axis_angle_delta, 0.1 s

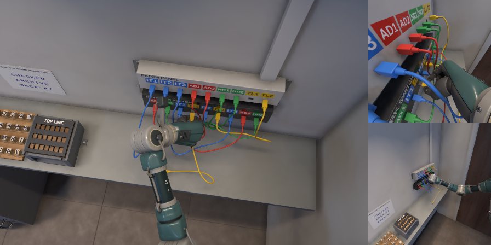R 737 -218 1062, 67 2 -75, -4 -100 -5, 4, tips 15 32 124, 16 57 126, 7 45 65, -10 43 58, -22 42 52. Base. Camera 308 -257 2076, 38 6 -93, 15 -99 0

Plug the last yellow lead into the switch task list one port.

position: 0.1 0.0 0.1; gripper: 0.0; thumb: 0.1 0.8 -0.2; index: 0.1 -0.7 -0.2; middle: 0.0 0.0 0.0; ring: 0.0 0.0 0.0; little: 0.0 0.0 0.0
base: 0.0 0.0 0.0
